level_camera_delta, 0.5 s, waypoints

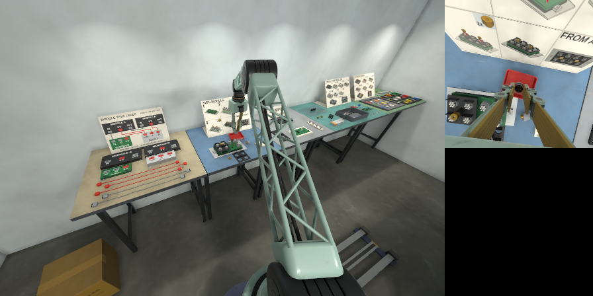R 114 657 1087, 0 100 0, 91 0 42, 24. Camera 1594, 0 62 79, 100 0 0

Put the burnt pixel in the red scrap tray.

R500520500500500500477
